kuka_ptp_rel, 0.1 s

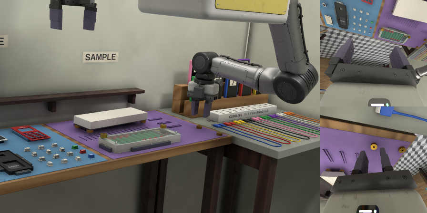R joints -12 31 7 106 32 -96 77, 333 -434 57, 0 0 -100, -96 -27 0, 33. L joints 75 26 -79 116 80 -100 88, 420 51 333, 0 0 -100, 0 -100 0, 94. Torso joints 487. Base. Camera -563 778 405, 65 -73 -22, -73 -68 9

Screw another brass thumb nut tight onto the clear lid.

R: PTP_REL {A1 0.11, A2 -0.39, A3 -0.43, A4 -1.45, A5 -0.52, A6 1.34, A7 -0.49}
